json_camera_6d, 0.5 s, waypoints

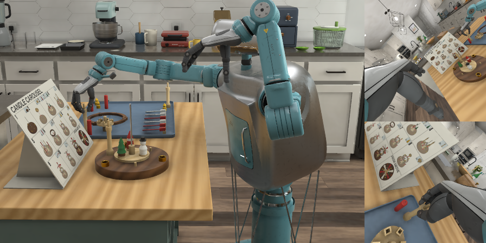R -407 -51 1912, 0 96 29, -88 14 -46, 13, tips 15 32 124, 25 58 126, 6 63 125. L 67 -134 1265, -25 91 32, 96 28 -4, 96, tips 15 12 123, 21 -106 124, 4 -106 125. Base. Camera 626, 0 -96 -30
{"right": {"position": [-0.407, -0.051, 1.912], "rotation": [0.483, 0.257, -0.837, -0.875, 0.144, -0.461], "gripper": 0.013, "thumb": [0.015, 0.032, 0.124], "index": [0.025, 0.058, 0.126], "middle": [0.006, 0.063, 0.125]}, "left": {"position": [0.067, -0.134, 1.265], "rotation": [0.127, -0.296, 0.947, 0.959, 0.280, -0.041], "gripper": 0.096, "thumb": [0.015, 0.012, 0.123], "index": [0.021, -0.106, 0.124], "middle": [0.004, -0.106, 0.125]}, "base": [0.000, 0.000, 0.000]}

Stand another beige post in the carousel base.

{"right": {"position": [-0.407, -0.062, 1.909], "rotation": [0.133, 0.291, -0.948, -0.991, 0.043, -0.126], "gripper": 0.000, "thumb": [0.016, 0.045, 0.120], "index": [0.023, 0.052, 0.123], "middle": [0.006, 0.056, 0.123]}, "left": {"position": [0.067, -0.134, 1.265], "rotation": [0.127, -0.296, 0.947, 0.959, 0.280, -0.041], "gripper": 0.096, "thumb": [0.015, 0.012, 0.123], "index": [0.021, -0.106, 0.124], "middle": [0.004, -0.106, 0.125]}, "base": [0.000, 0.000, 0.000]}
